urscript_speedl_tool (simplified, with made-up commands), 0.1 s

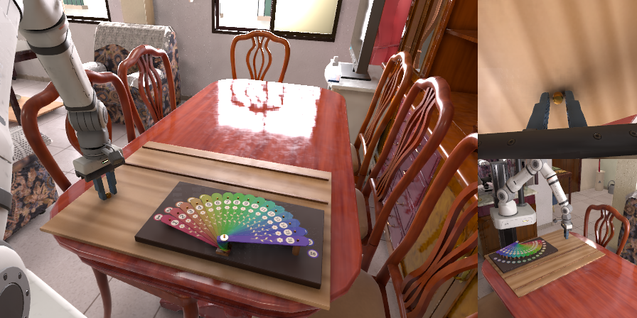R -342 488 627, 0 100 0, -55 0 -84, 22. Base. Camera 513, 2 51 86, 100 -3 0

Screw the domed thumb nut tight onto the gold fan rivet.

speedl(in_tool([0.000, 0.000, 0.000, 0.00, 0.00, 0.00]), a=5)
rq_move(208)
set_base([0.000, 0.000, 0.00])
